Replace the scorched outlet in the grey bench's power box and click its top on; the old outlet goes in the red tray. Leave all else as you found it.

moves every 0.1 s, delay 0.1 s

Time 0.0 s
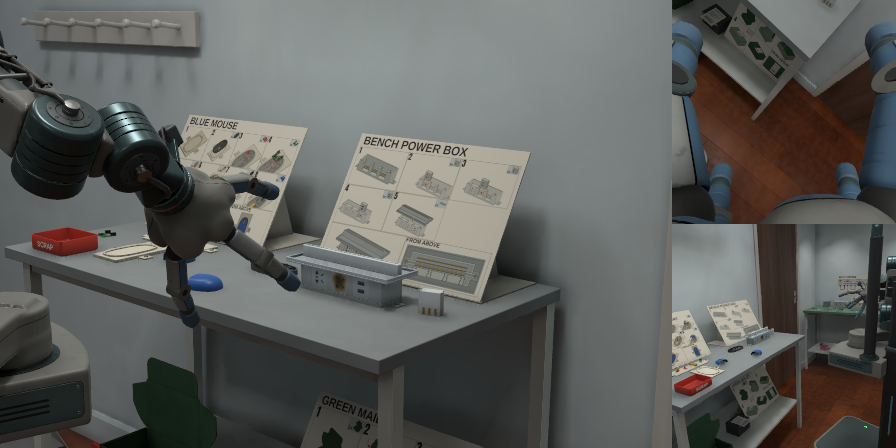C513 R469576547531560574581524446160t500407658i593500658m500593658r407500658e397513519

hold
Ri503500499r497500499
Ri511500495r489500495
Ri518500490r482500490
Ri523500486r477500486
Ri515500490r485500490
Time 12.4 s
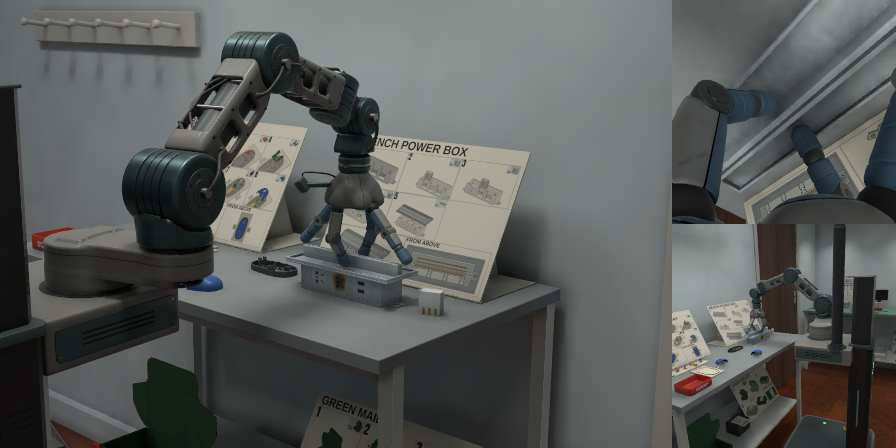C513 R511614699500600500567500574024t500479658i624500638m500522658r376500638e472522644

R500503500t500506500m500495500
Rt500506500m500495500
Rt500501499m500495500
Rm500495500
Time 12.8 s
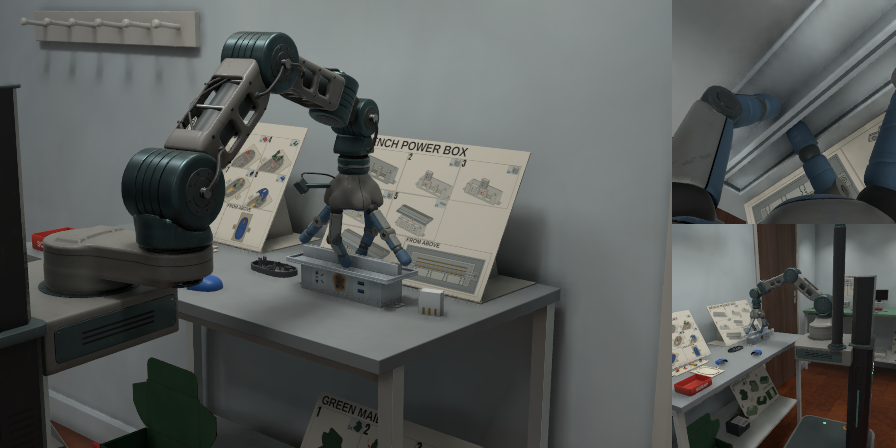C513 R510615699500600500567500574014t500483658i625500638m500516658r376500638e472523644

Rm500495500
Rm500495500
Rm500494500
Rm500494500
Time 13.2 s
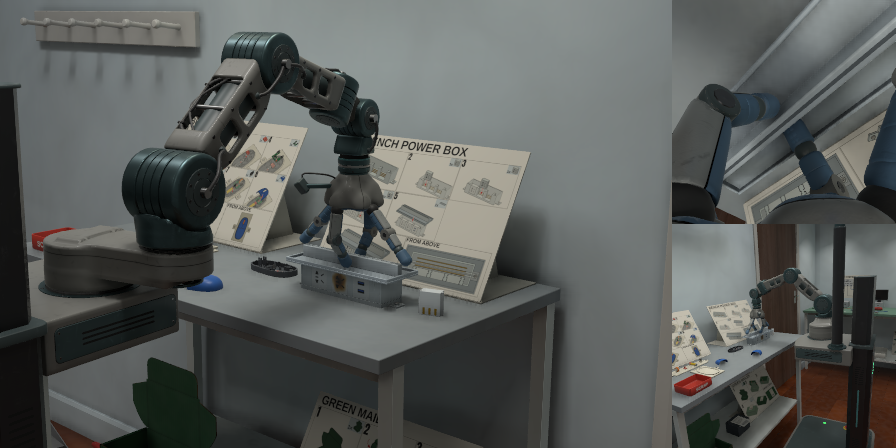C513 R511615699500600500567500574011t500481658i625500638m500511658r376500638e472523644

R500501499t500512494i498500502m500483490r501500501
R499499499t500527484i495500504m500466472r504500504
R499496499t500537473i493500506m500454451r507500506
R500492499m500454451r507500506
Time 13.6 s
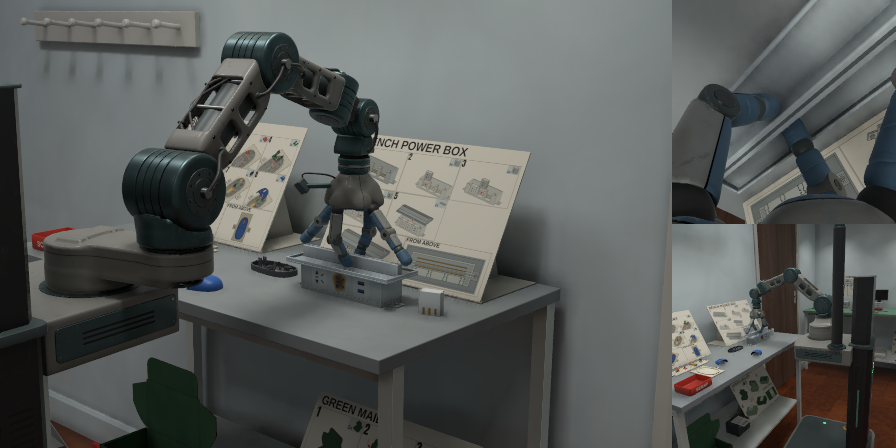C513 R511615699500600500567500574007t500483657i624500638m500508658r377500639e472522644

R500488500m500453451r507500506
R500487500
R500491500i493500506
R500492500r508500506
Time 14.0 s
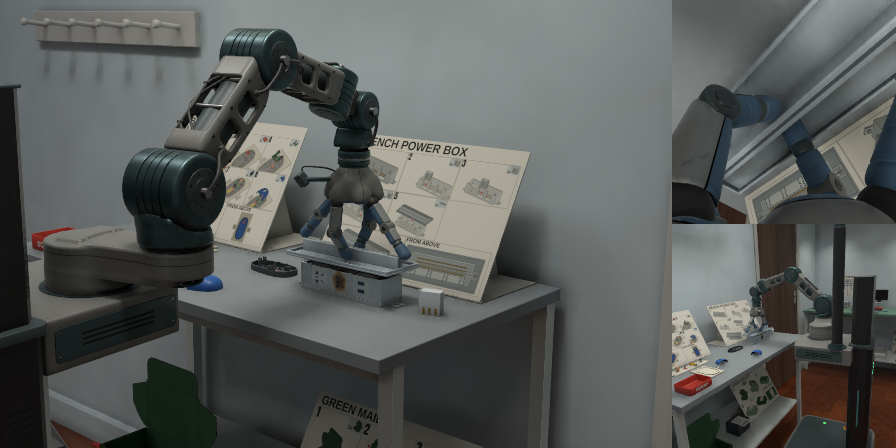C513 R510611699500600500567500574005t500484657i624500639m500508657r379500641e472521643

R500494500
hold
Rr507500505
hold
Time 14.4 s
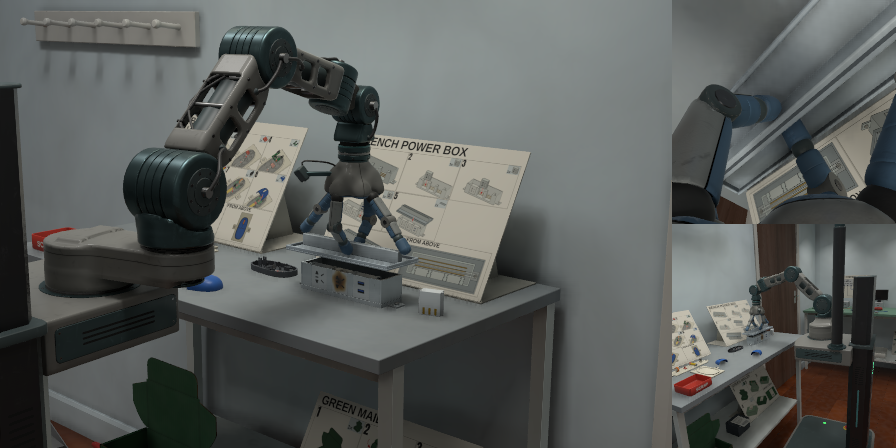C513 R511609699500600500567500574005t500484657i623500639m500508657r379500641e472520643

hold
R497495493
R495492483
R491494469
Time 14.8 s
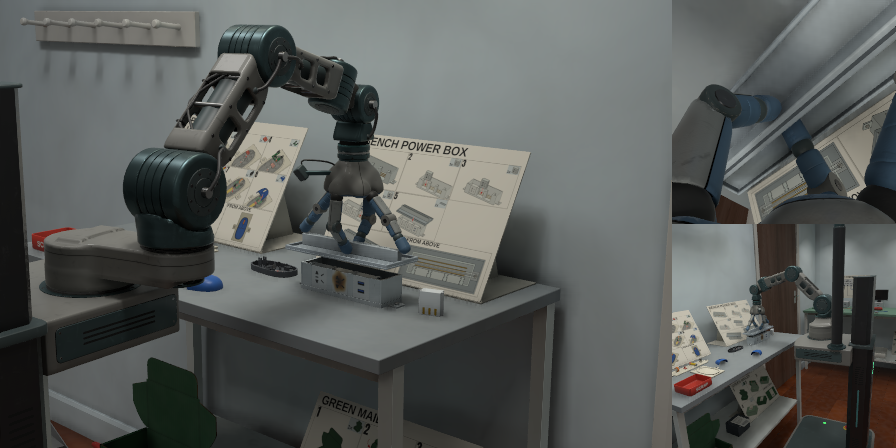C513 R510607696500600500567500574005t500484657i623500639m500508657r379500640e470518640

R488497460501500500500
R486499455
R486501455
R488509461500500501500e485495472
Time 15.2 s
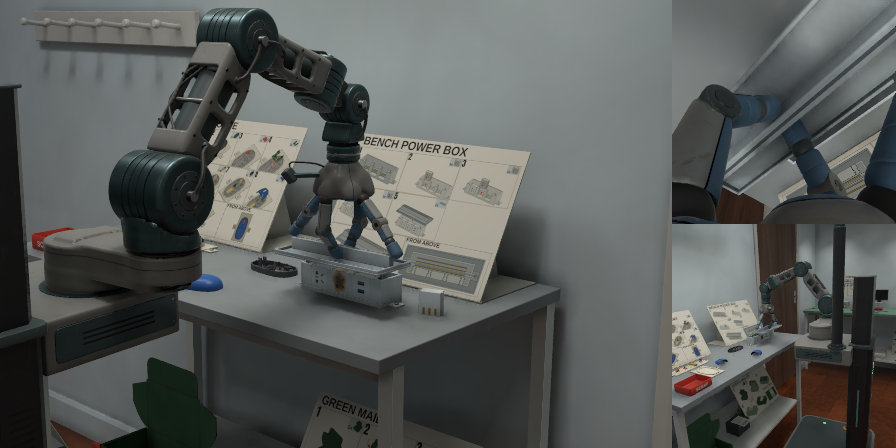C513 R505607681501600501567499574005t500484657i623500639m500508657r379500640e465513629

R491518469e490499480
R494527480e498504493
R497531492500500500500
R500530498
